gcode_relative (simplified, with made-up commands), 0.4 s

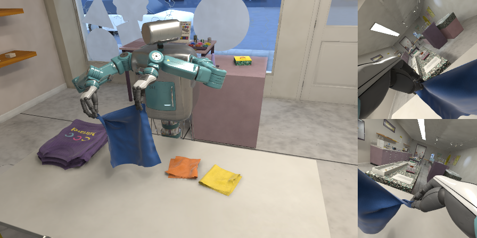R 620 -106 1094, 28 41 -87, 96 -11 26, 0, tips 14 43 124, 22 49 125, 3 48 125. L 617 124 1161, 35 2 -94, -94 0 -35, 0, tips 13 -42 124, 22 -49 125, 5 -49 125. Base. Camera 1458 607 1618, -82 -31 -48, -33 94 -4

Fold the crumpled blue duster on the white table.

T1 G91 G1 X-6.3 Y14.5 Z-24.0 A9.3 B2.9 C1.9 S0.0
T2 G91 G1 X-6.4 Y-5.5 Z17.9 A13.1 B0.0 C0.1 S0.0
